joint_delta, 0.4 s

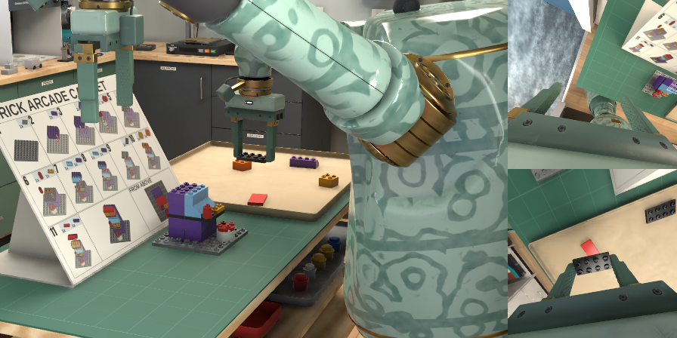R joints 114 84 -106 124 -124 106 -67, 379 -389 106, 0 0 -100, 96 -29 0, 63. L joints 142 44 -110 104 160 -116 94, 446 216 306, 0 0 -100, 0 -100 0, 110. Torso joints 290. Base. Camera 51 1220 499, 19 -95 -25, -98 -20 1

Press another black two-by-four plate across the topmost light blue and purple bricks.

R545342482527565468662490 L500501500500500500500500 B500500500
